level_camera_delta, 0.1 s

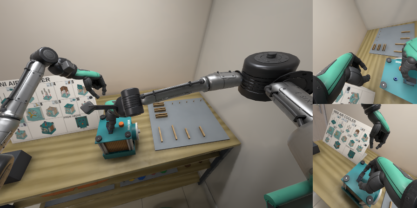R -186 389 311, -33 94 -9, -45 -7 89, 21, tips 15 22 124, 15 72 125, 6 43 74, -10 41 66, -22 39 60. L -253 348 442, 14 98 -10, -59 0 -81, 6, tips 15 -32 124, 16 -63 125, 7 -43 74, -9 -40 66, -22 -39 59. Base. Head -14 41. Camera 610, 0 68 74, 100 -1 0

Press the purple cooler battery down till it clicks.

R501499496506490484500t500500500i500499500m500500500r500500500l501500499 L500500500500500500501t500500500i500500500m499500500r500500500l501500499 B500500500 E500500
